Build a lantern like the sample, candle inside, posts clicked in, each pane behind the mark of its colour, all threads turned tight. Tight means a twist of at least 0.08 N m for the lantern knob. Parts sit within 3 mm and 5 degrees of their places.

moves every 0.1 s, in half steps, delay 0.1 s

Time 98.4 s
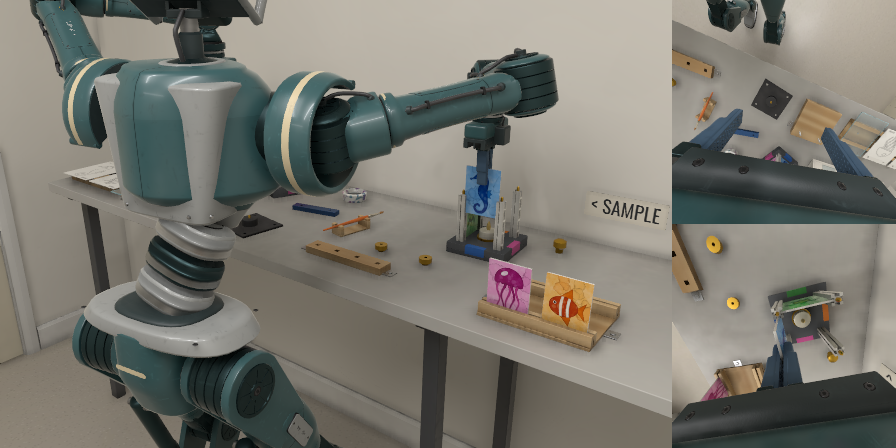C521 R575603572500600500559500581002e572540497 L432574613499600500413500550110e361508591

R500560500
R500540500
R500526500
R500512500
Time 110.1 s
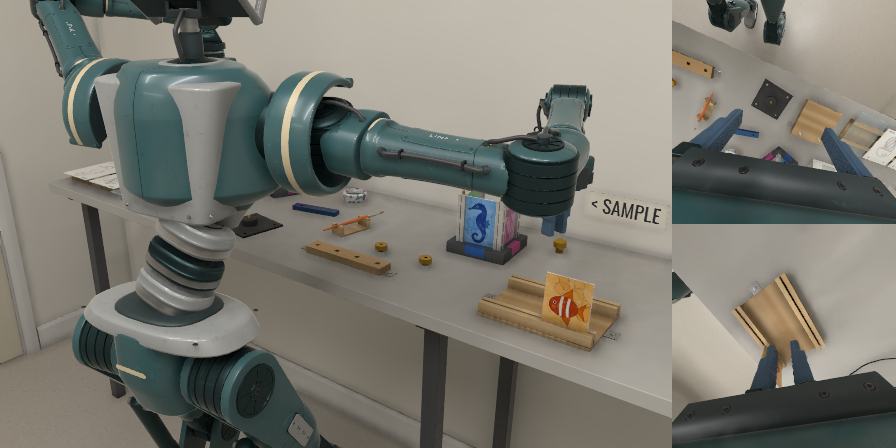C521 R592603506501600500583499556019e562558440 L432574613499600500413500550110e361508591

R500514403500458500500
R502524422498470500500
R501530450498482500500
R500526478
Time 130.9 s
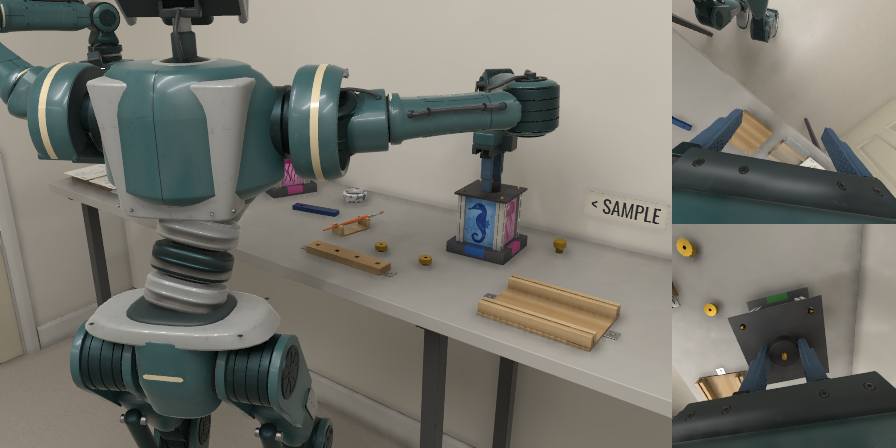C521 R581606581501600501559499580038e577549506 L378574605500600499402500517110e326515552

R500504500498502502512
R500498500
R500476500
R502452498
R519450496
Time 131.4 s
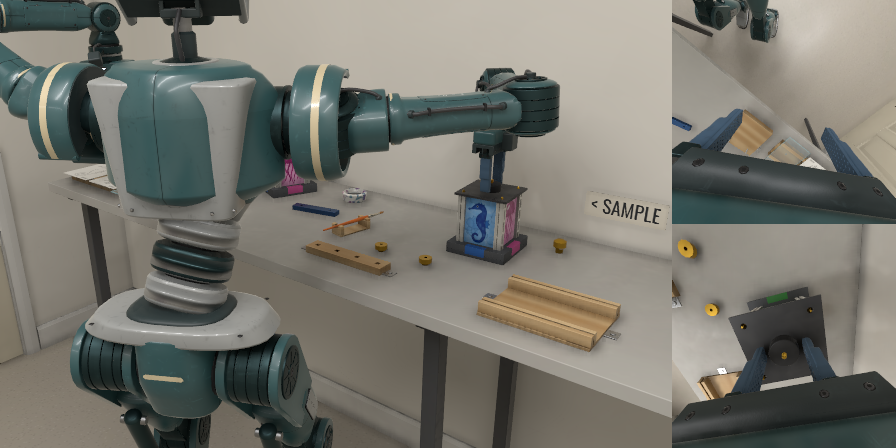C521 R581605581500600500560500580050e577549506 L378574605500600499402500517110e326515552

R539460492500504500497
R566488487500510500500
R586514483500514498500
R594534482500516498500
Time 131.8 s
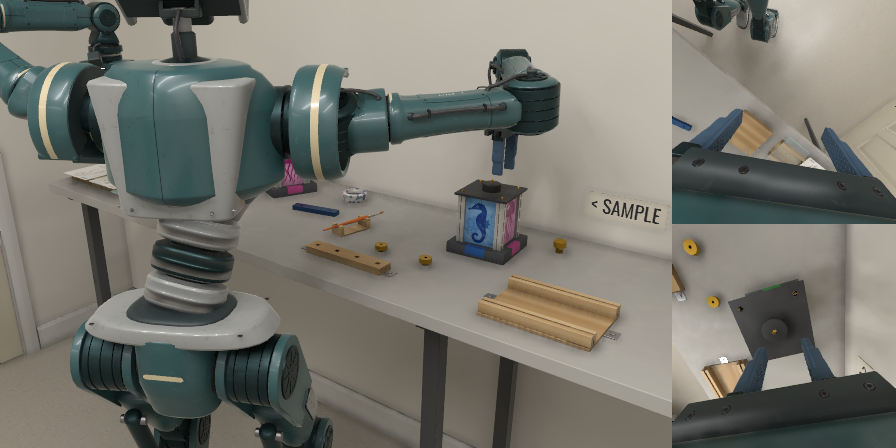C521 R589597580500600500563500578047e577548505 L378574605500600499402500517110e326515552

R592544482500516500500
R588554483500514500500
R578566484500512498497e499502526
R562580486500508498500e497504526
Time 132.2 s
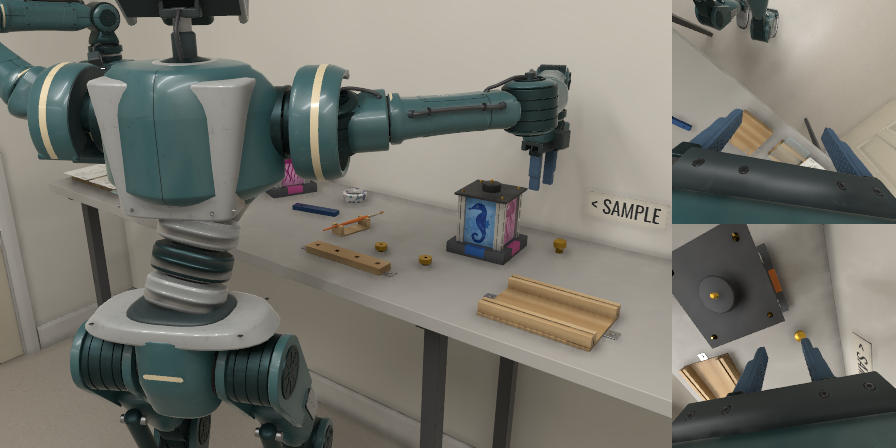C521 R609606576500600500571500570047e577549508 L378574605500600499402500517110e326515552

R547586491500506498500
R529578495
R512562497
R502542498
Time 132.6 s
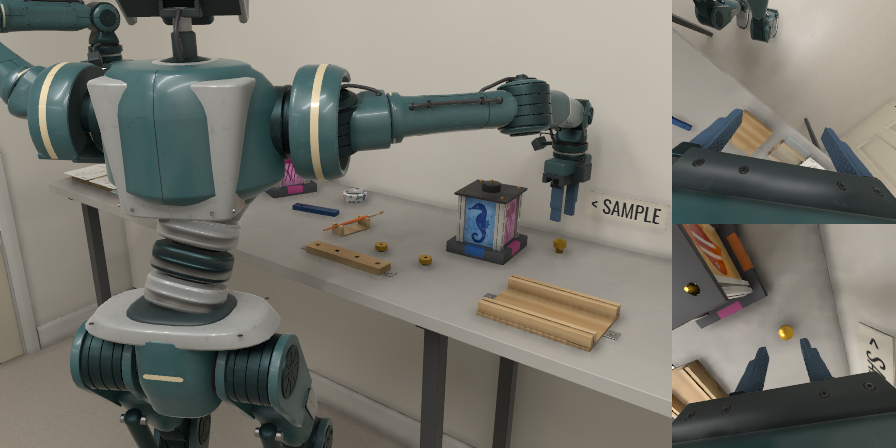C521 R619624574500600500574500567044e576552515 L378574605500600499402500517110e326515552

R500526500
R500512502
R500506502
hold
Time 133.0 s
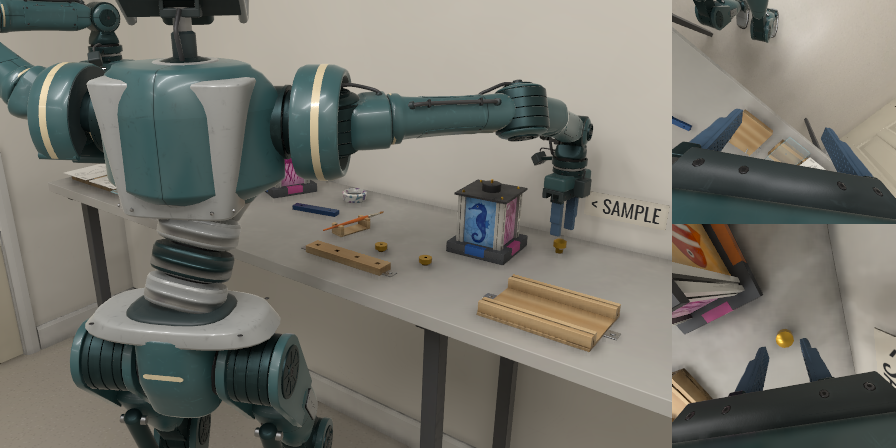C521 R619629574500600500574500567044e576553516 L378574605500600499402500517110e326515552

hold
hold
R500520504
R497540508
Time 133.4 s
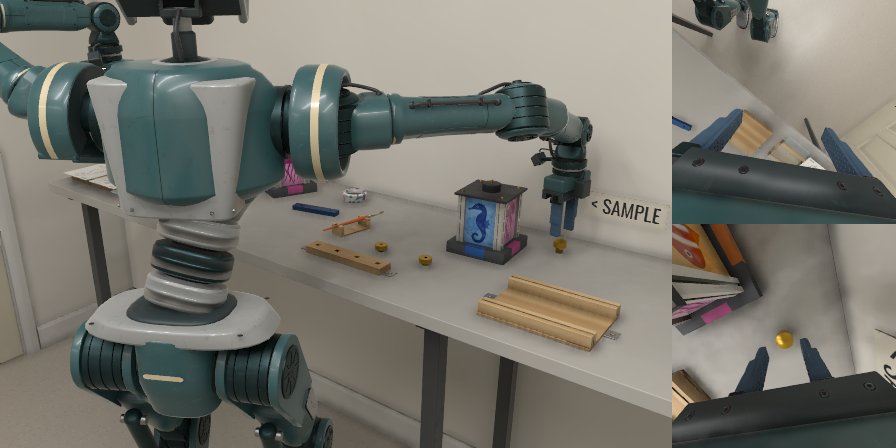C521 R619631575500600500574500567044e576554517 L378574605500600499402500517110e326515552

R497548508
R500538504
R500522500500500498500
hold
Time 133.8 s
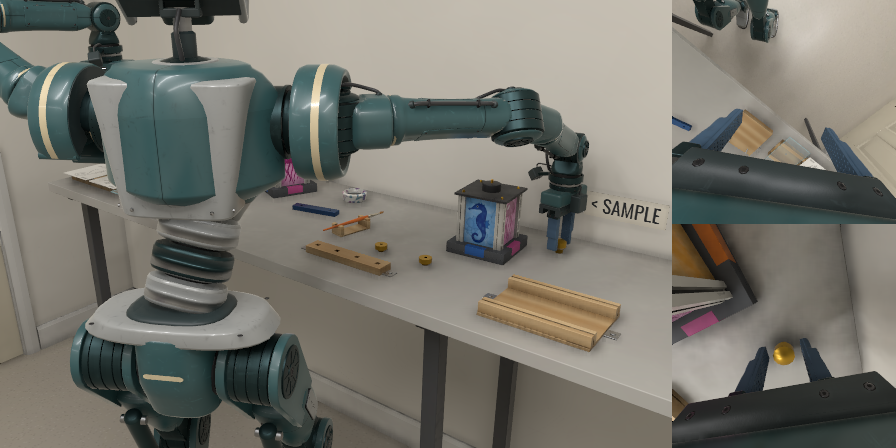C521 R619639575500600500574500567044e575556520 L378574605500600499402500517110e326515552

hold
R502500500500500500474
hold
hold
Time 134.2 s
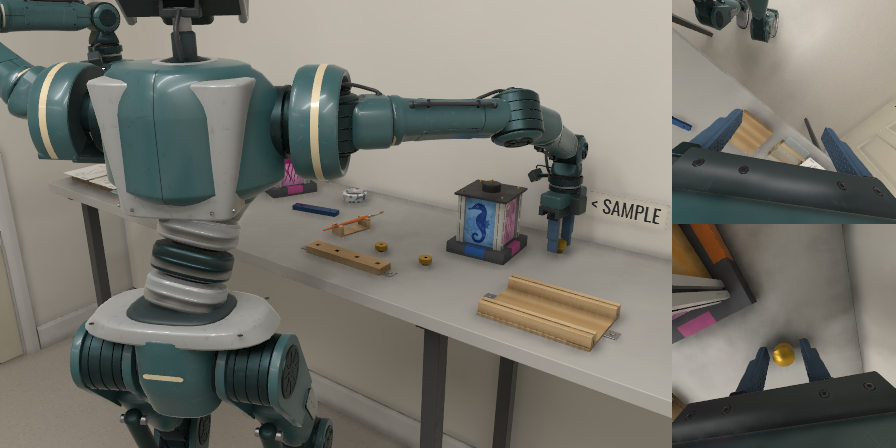C521 R619639575501600500574499567038e575556520 L378574605500600499402500517110e326515552

hold
hold
hold
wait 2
R498474500
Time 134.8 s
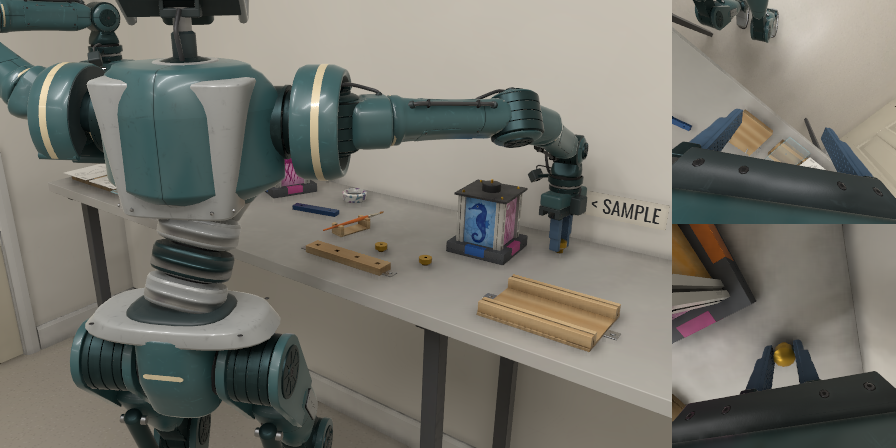C521 R619639575501600500574499567027e575557520 L378574605500600499402500517110e326515552

R496446502
R492416501500498500500
R484402502500494502500
R474396503500488502500
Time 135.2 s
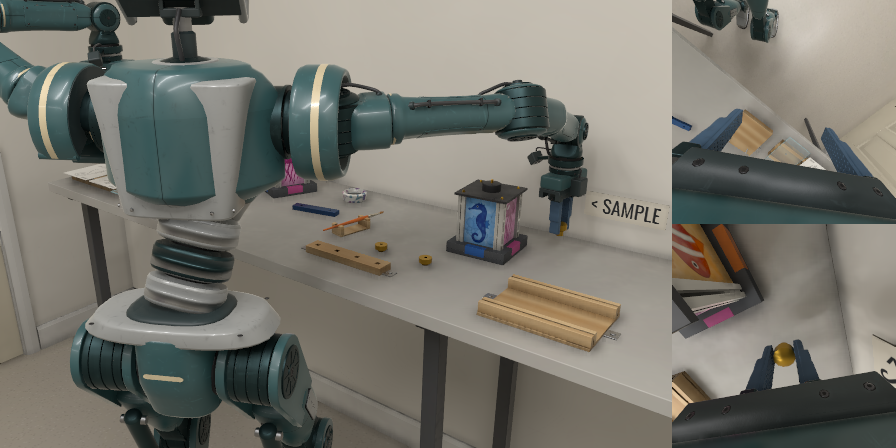C521 R618626576501600500573499568027e576553516 L378574605500600499402500517110e326515552

R461400506500480502500
R447406510500470500500
R432416513500458500500e500482478
R420428514498446502500
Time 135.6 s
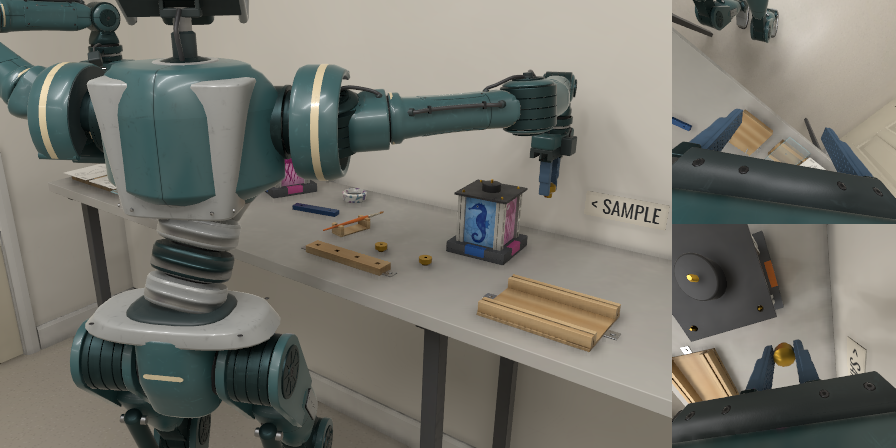C521 R607603577501600501557498582027e577548508 L378574605500600499402500517110e326515552

R412436515498436502500
R408446516500434502500
R408456516500438502500
R426482512500456502500
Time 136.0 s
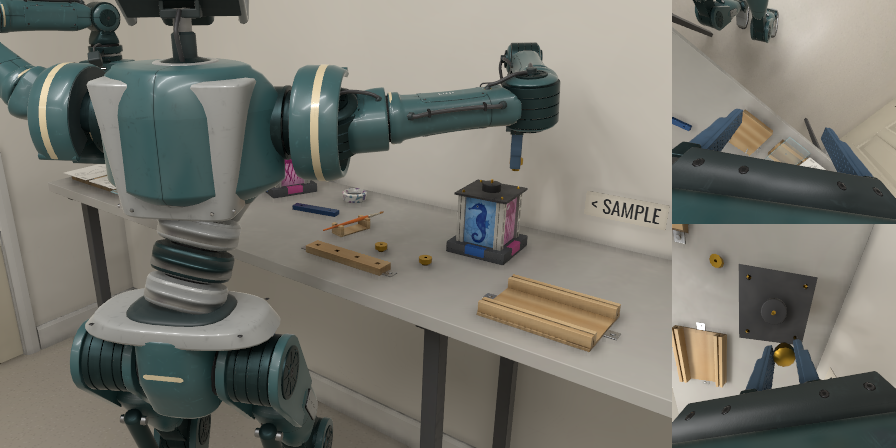C521 R590592580501600501520499598027e577547506 L378574605500600499402500517110e326515552

R449508509500474502500
R476526503500488502500
R492528501
R498522500
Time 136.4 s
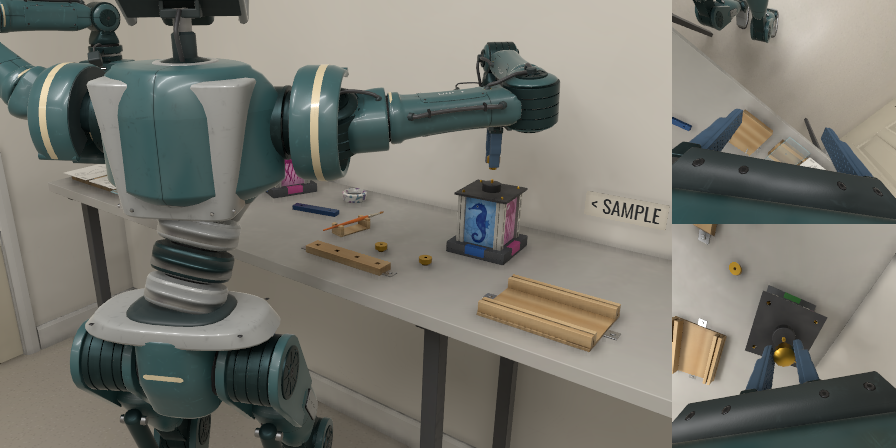C521 R581594581500600501502499600027e577547506 L378574605500600499402500517110e326515552

R500514500
R500508500
R502504500
hold
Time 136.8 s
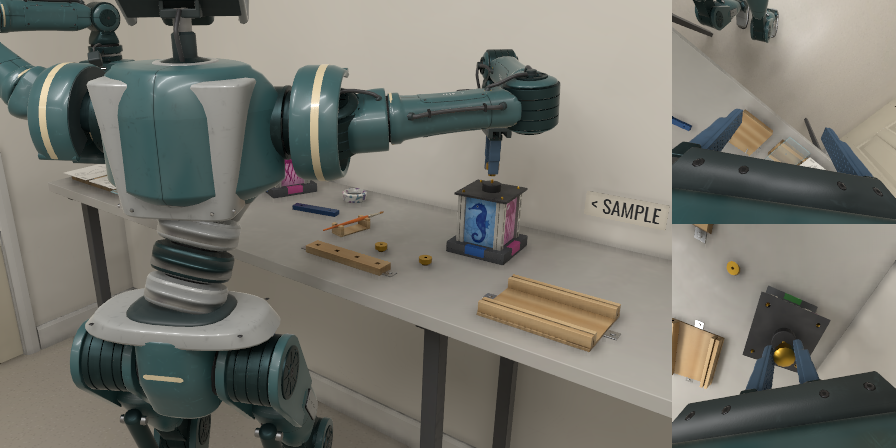C521 R581597581500600501502499600027e577548506 L378574605500600499402500517110e326515552

R500500500
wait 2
R502502500
R502506498
R502510498
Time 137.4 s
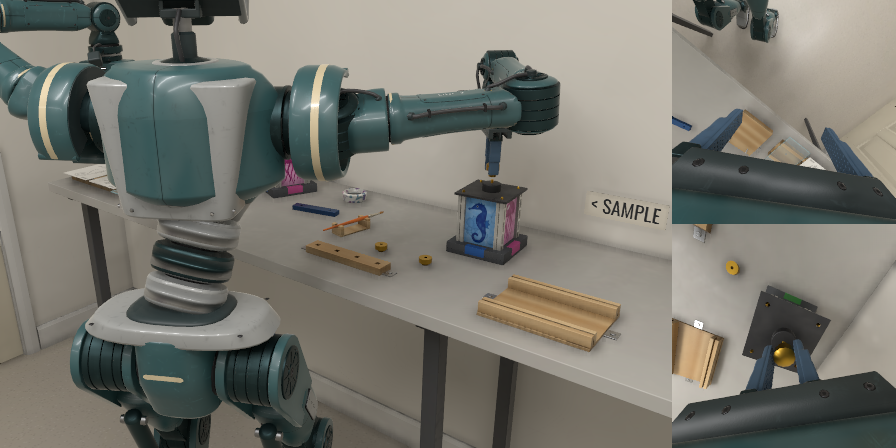C521 R581597581500600501502499600027e577548506 L378574605500600499402500517110e326515552

R500512498
R500514500
R500512500
R500508500
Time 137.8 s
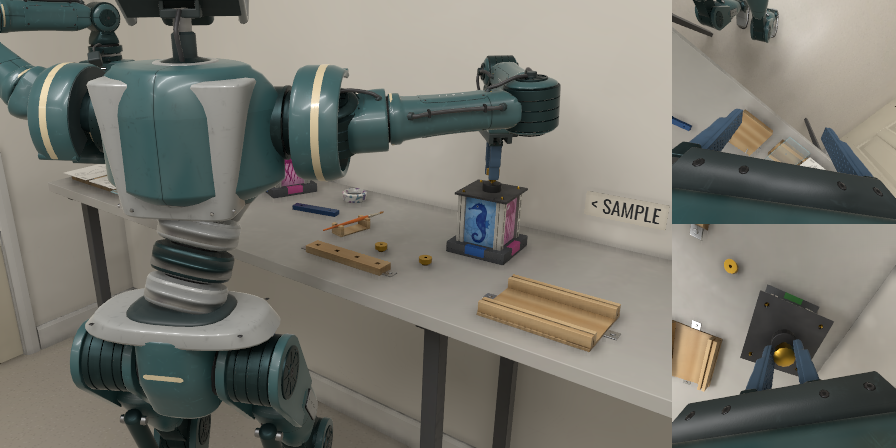C521 R581600581500600501502499600027e577548505 L378574605500600499402500517110e326515552

hold
hold
R500506500498544500500
R500506500498588500500
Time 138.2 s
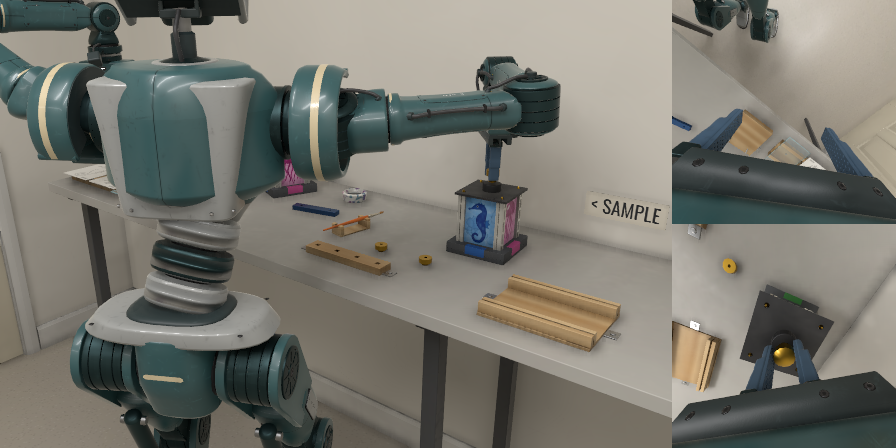C521 R581600581501600502505498600027e577549505 L378574605500600499402500517110e326515552

R500504500498610502500e499496506
R500504500498612502500
R500504500498610500500
R500504498500610500500
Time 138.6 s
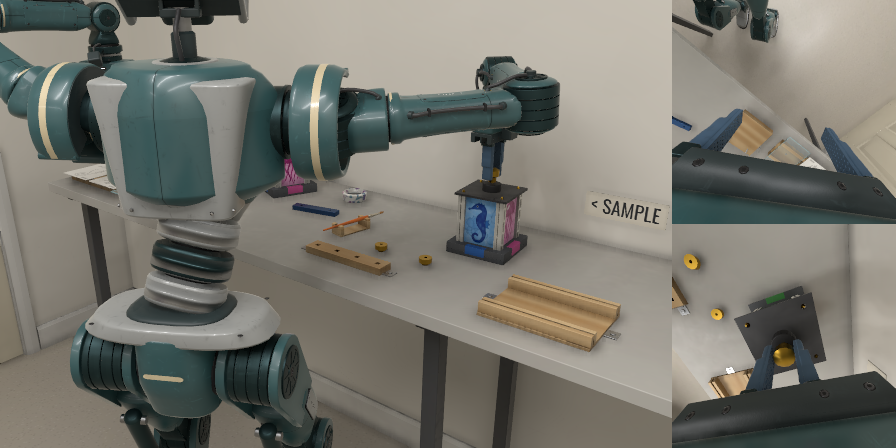C521 R581600581501600501573499568027e577548506 L378574605500600499402500517110e326515552

R500504498500612500500e500498502
R500506498500612500500
R500506498500610500500
R500506498500610500500
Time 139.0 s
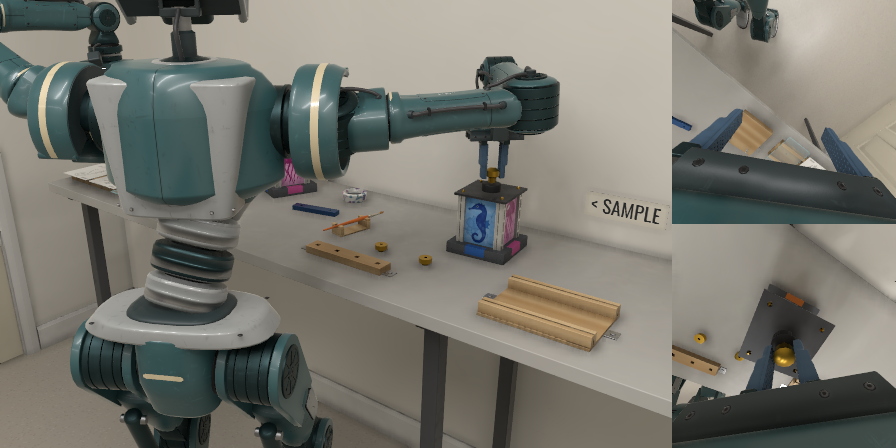C521 R582600581501600500600499495027e577548506 L378574605500600499402500517110e326515552

R498506498500612500500e500498504
R498506498500612500500
R498506500500612500500
R498506500500610500500
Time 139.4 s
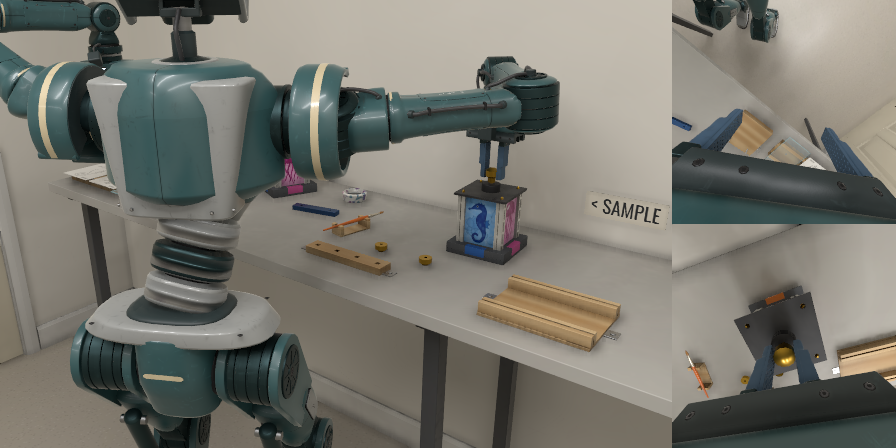C521 R582600581500600500558500419027e577548506 L378574605500600499402500517110e326515552

R498506500500610500500
R498506500500612500500e498496498
R498506500500610500500
R498506500500610500500
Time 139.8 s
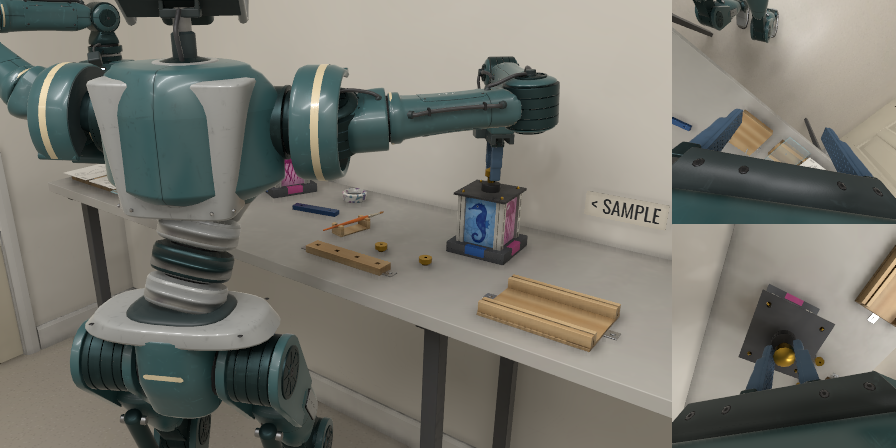C521 R582600581500600500493500400027e577548506 L378574605500600499402500517110e326515552

R498506500500610500500
R498506502500612500500
R498506502500612500500
R498506502500604500500
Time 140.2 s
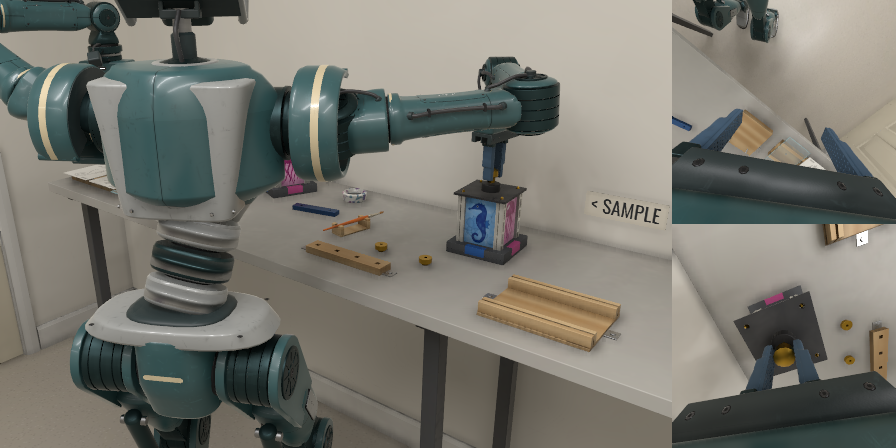C521 R582600581499600500418500443027e577548506 L378574605500600499402500517110e326516552

R500506504500568500500e500494504
hold
hold
R500506502
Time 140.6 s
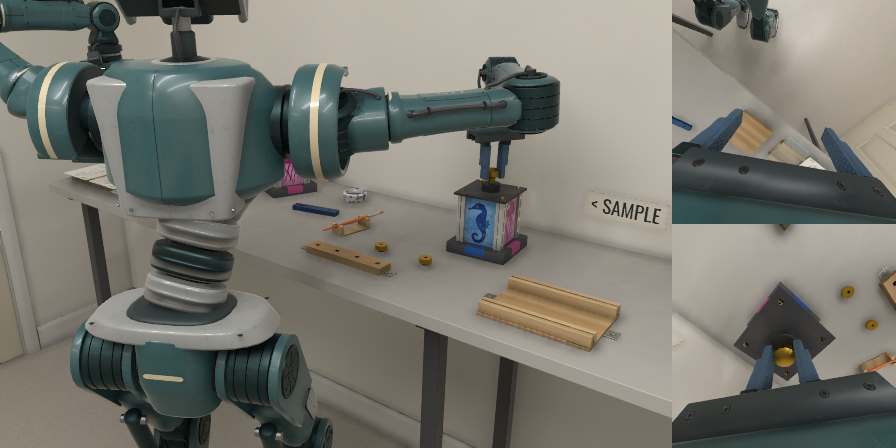C521 R582600581499600500405499470027e577548506 L378574605500600499402500517110e326515552

R500506502500500500510
R500504502500500500509
R500500502500492500500
R498496502500454500500
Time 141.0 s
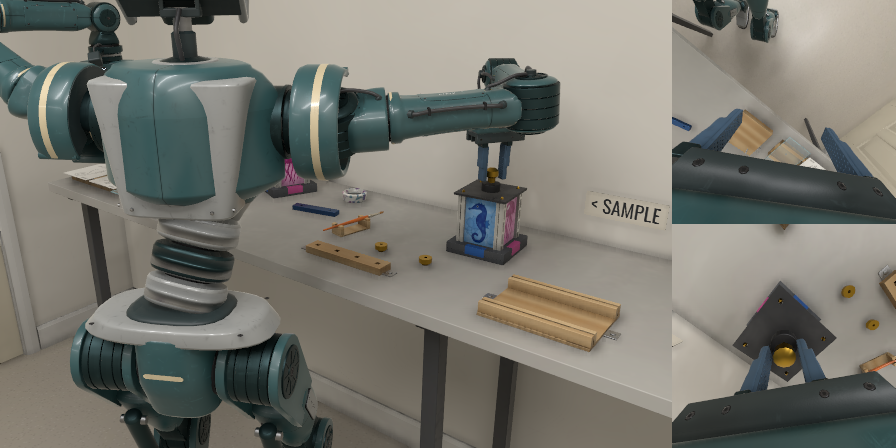C521 R582601581499600500405499469036e577548506 L378574605500600499401500517110e326515552

R498498500500412500500
R500500500500390500500
R502500500500386500500
R500500500500386500500
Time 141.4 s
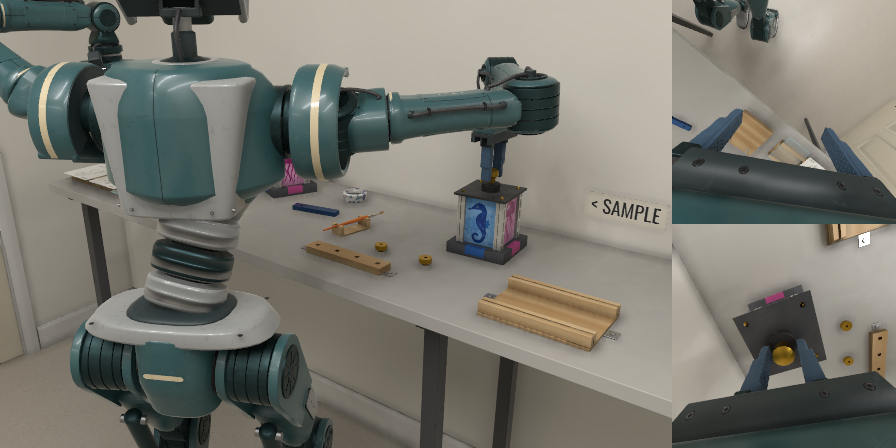C521 R581600581499600500441500419036e577548506 L378574605500600499402500517110e326515552

R500500500500386500500e500496504
R500500500500386500500
R500500500500386500500
R500500498500384502500
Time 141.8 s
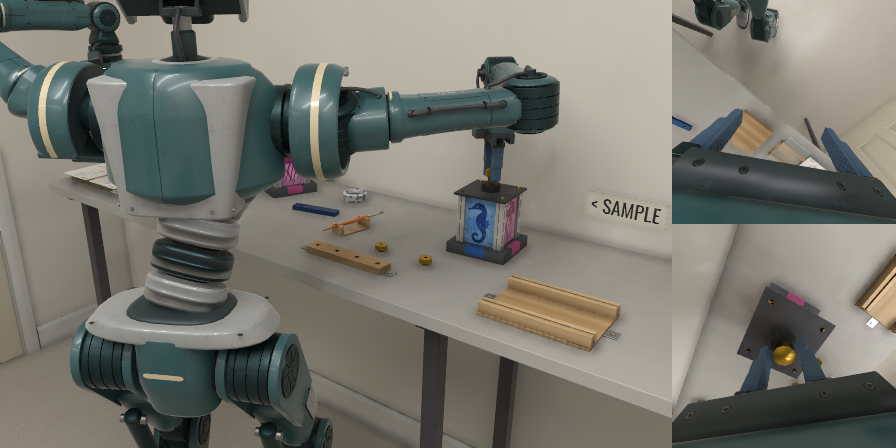C521 R581600581500600500519500402036e577548506 L378574605500600499402500517110e326515552

R500500500500384502500
R500500500500386500500
R500500500500386500500e498494500
R500500500500386500500
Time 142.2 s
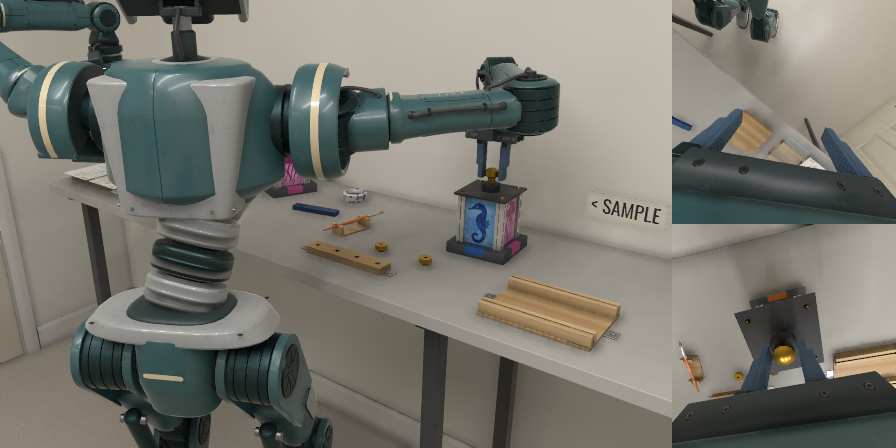C521 R581601581500600499590499457036e577548506 L378574605500600499402500517110e326515552

R502498502500386500500
R500500500500384502500
R500502500500386502500
R500500500500386502500
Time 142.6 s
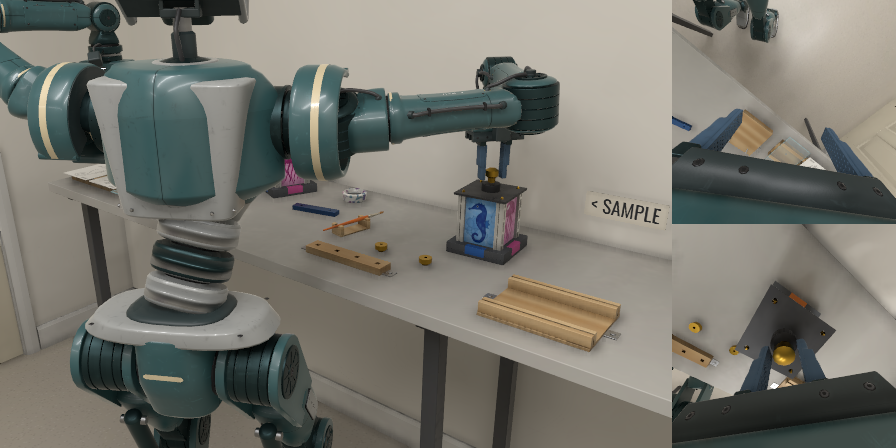C521 R581600581500600500593500538036e577548506 L378574605500600499402500517110e326515552

R500500500500386500500
R500500500500386500500e498494498
R500502500500384500500
R500498502500384502500
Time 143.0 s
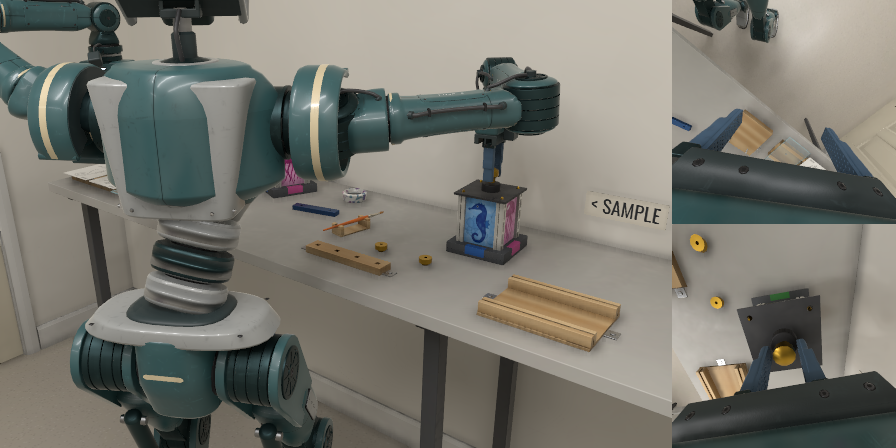C521 R581601581501600500544499590036e577548506 L378574605500600499402500517110e326515552

R500500500500386502500
R500500500500386502500
R500502498500394500500
R500500500500432500500
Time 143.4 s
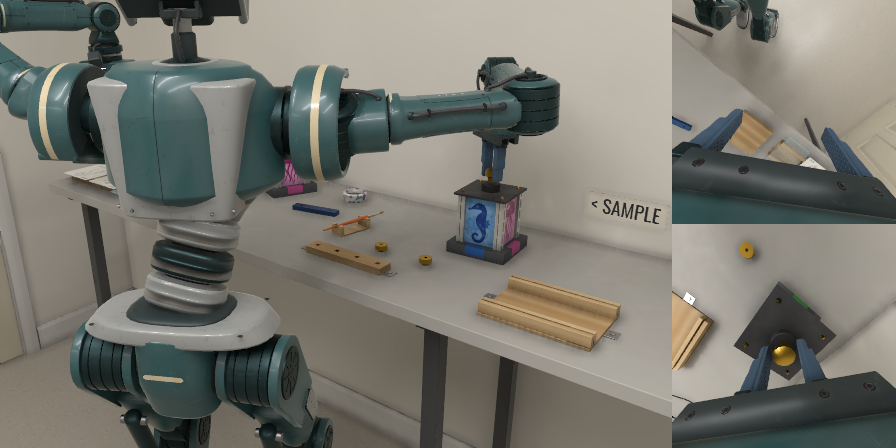C521 R581600581500600501464499593036e577548506 L378574605500600499402500517110e326516552

R500500500500472500500
hold
R500500500500500500483
R500500500500502500500
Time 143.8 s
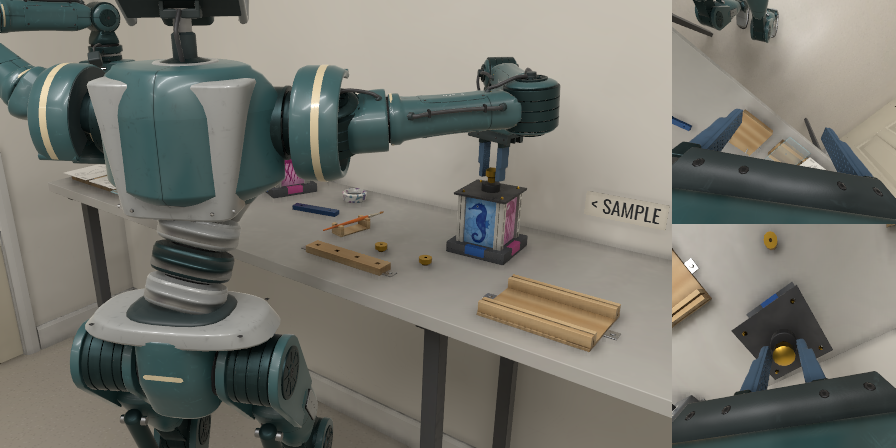C521 R581600581500600501445499584035e577549506 L378574605500600499402500517110e326516552

hold
hold
R500500500500508500500
R500500500500542500491
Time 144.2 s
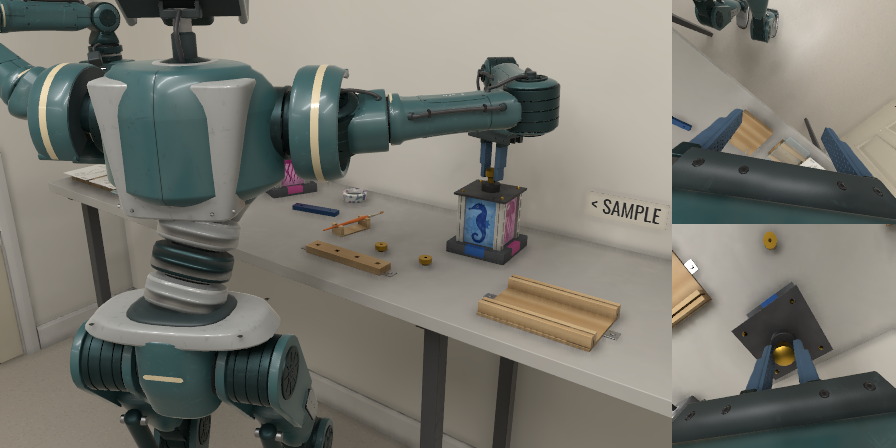C521 R581600581500600501446499584027e577549506 L378574605500600499402500517110e326516552

R500500500500580500500
R500500500500602500500e500496502
R500500500500606498500
R500500500500606498500
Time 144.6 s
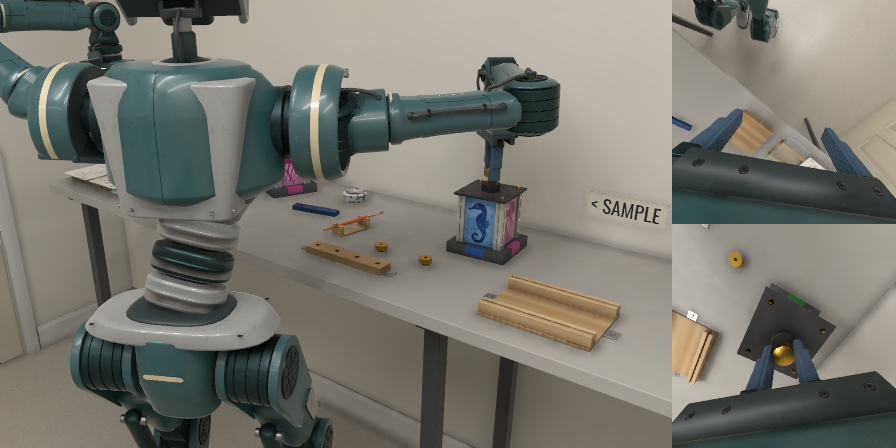C521 R581600581500600501501499600027e577548506 L378574605500600499402500517110e326515552

R500500500500606500500
R500500500500606500500
R500500500500606498500e498492500
R500500500500606498500
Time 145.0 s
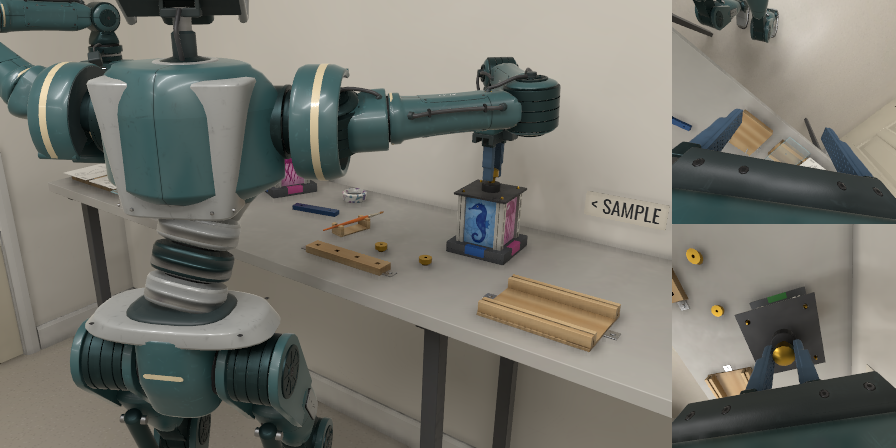C521 R581600581500600501570499571027e577549506 L378574605500600499402500517110e326515552

R500500500498606500500
R500500500500606500500
R500500500500606498500
R500500498500606498500
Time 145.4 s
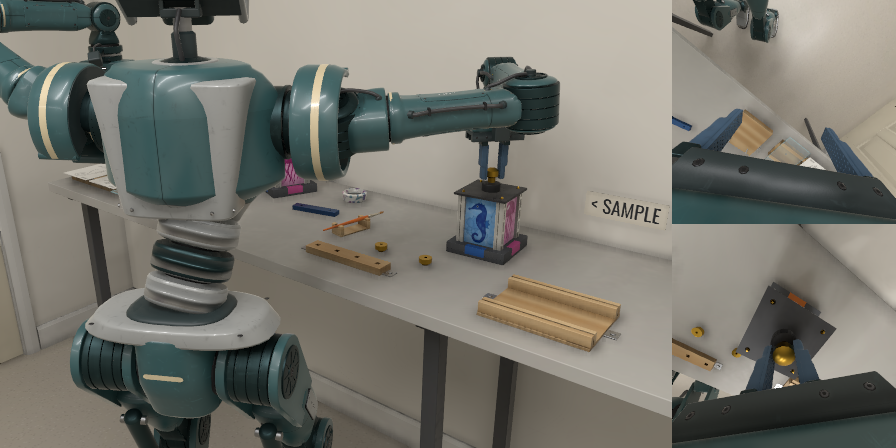C521 R581600581500600500600500503027e577548506 L378574605500600499402500517110e326515552

R500500500498606500500
R500502500498606500500
R500502500500606500500
R500502500500606500500e498494498
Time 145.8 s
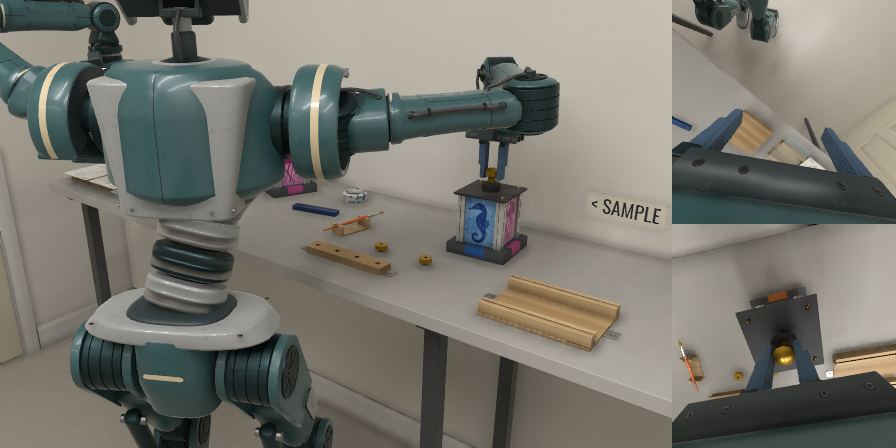C521 R581600581500600500574500432027e577548506 L378574605500600499402500517110e326515552

R500502500498606500500
R500500500498606500500
R500500500498606500500
R500502500498606500500
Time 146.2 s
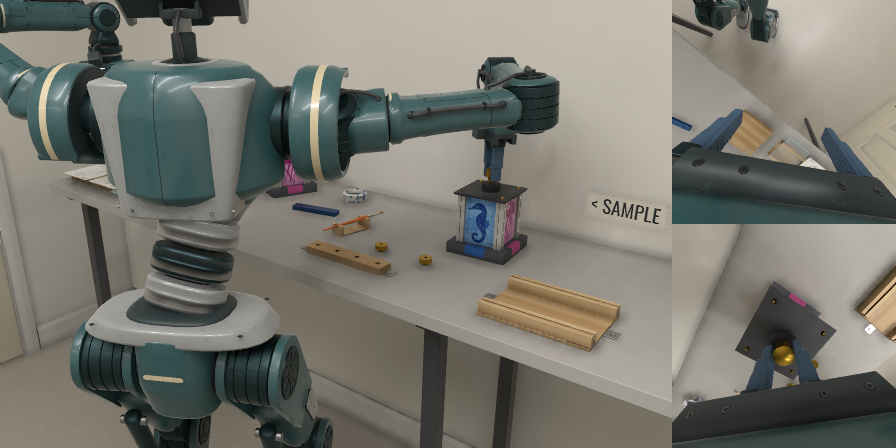C521 R581601581500600500506500400027e577548506 L378574605500600499402500517110e326516552

R498502500498606500500
R498502500500606498500
R500502500500606500500e500496502
R500502500500606500500
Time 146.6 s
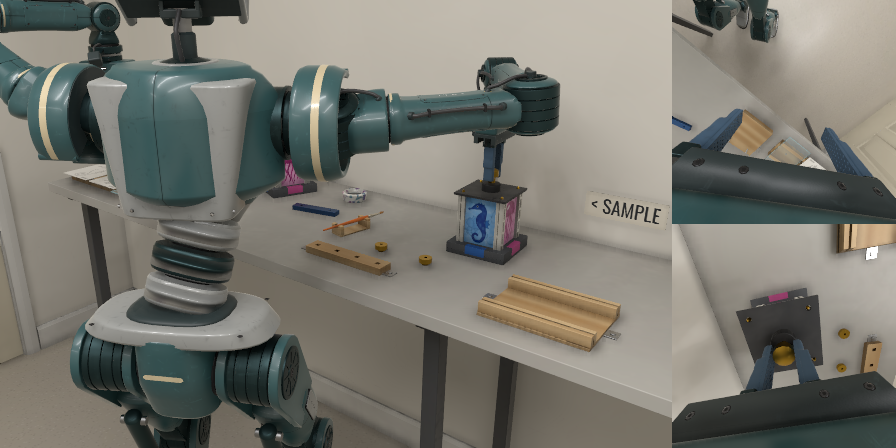C521 R581601581500600500435500424027e577548506 L378574605500600499402500517110e326516552

R500500500498600500500
R500500500498564500500
hold
R500500500500504500500
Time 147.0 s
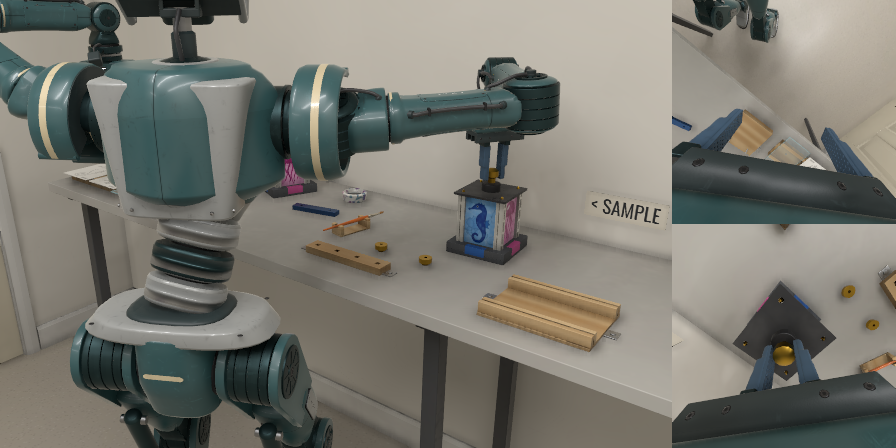C521 R581601581500600500404500471027e577548506 L378574605500600499402500517110e326515552

hold
hold
R500500500500500500510
R500500500500500500509
hold
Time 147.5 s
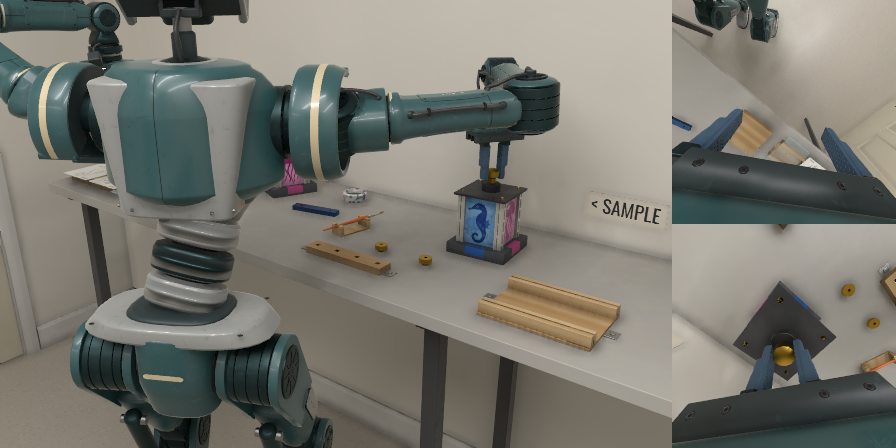C521 R581601581500600500404500471030e577548506 L378574605500600499402500517110e326515552

hold
R500500500500492502500
R500500500500456502500
R500500500500418500500
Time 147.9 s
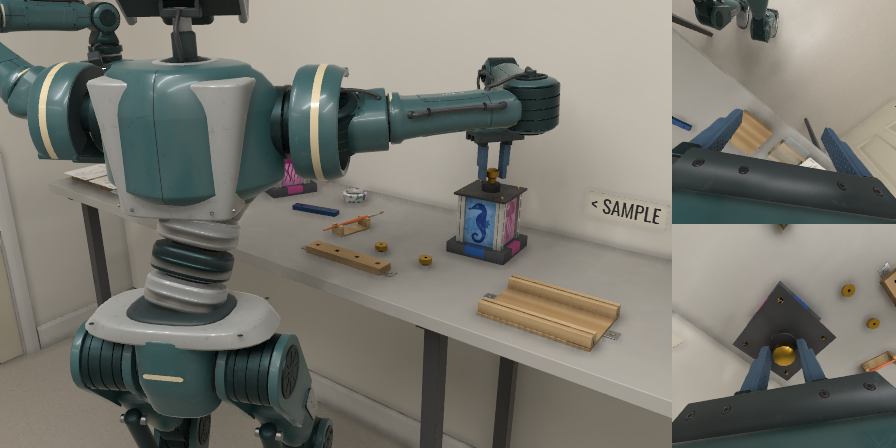C521 R581601581499600500405499470036e577548506 L378574605500600499402500517110e326515552

R500500500500398500500
R498502500500394500500e500496504
R500500500500394500500
R500500500500394500500
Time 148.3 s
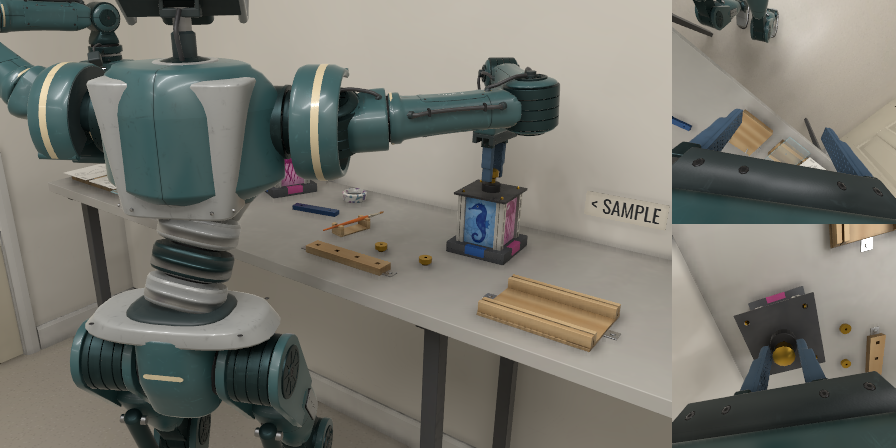C521 R581601581499600500444499417036e577548506 L378574605500600499402500517110e326515552

R500500500500394500500
R500500500500394500500
R500500500500394500500
R500502500500394500500e498494500
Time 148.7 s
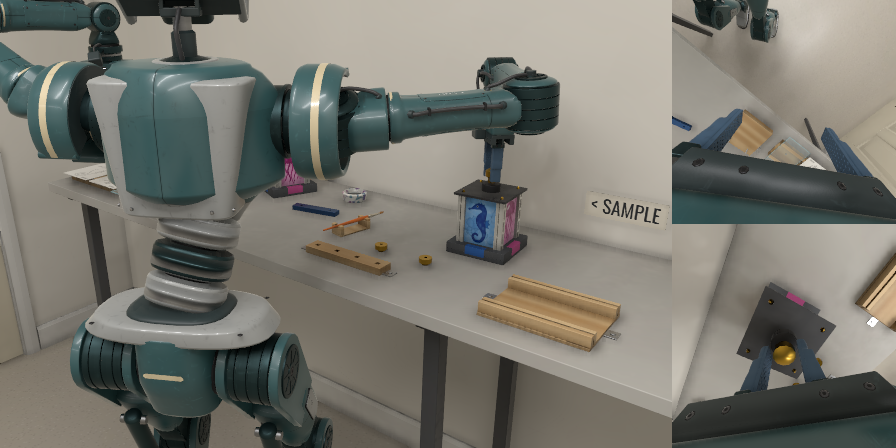C521 R581601581500600500517500401036e577548506 L378574605500600499402500517110e326515552

R500500500500394502500
R500498500500394502500
R500500500500394500500
R502500500500394500500
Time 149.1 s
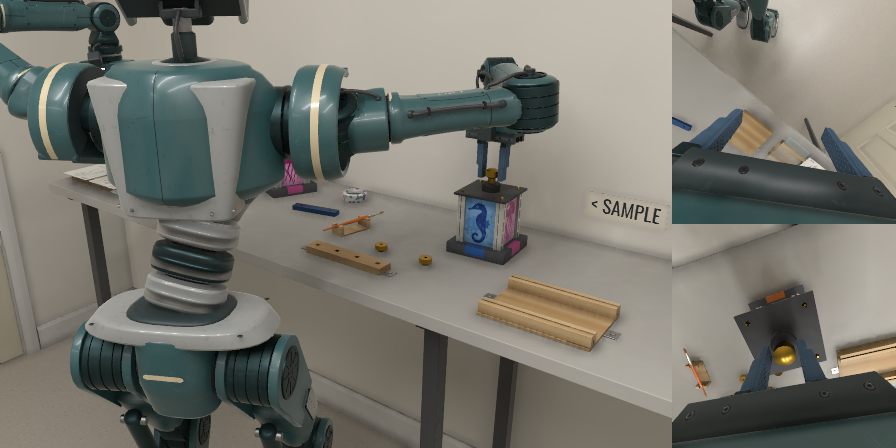C521 R581601581500600499581500441036e577548506 L378574605500600499402500517110e326515552

R500500500500394500500
R500500500500394502500
R500500500500394502500
R500500500500394500500e500498500
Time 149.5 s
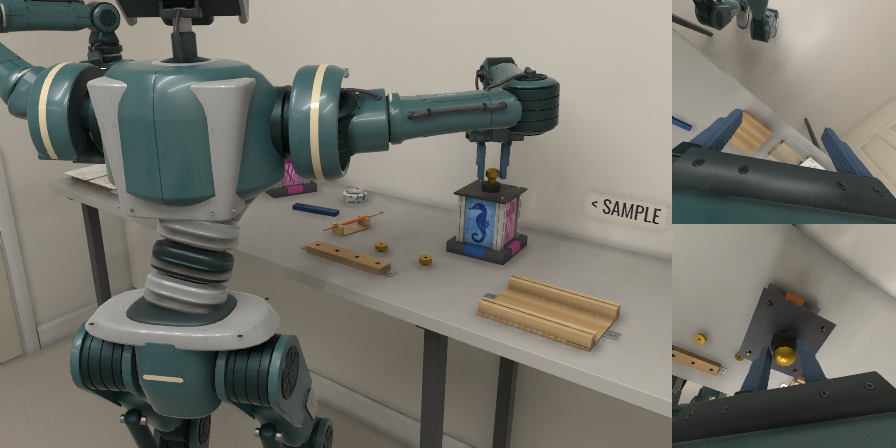C521 R581601581501600500599499514036e577548506 L378574605500600499402500517110e326515552

R500500500500392500500
R500500500500392500500
R500500500500394502500
R500500500500394502500
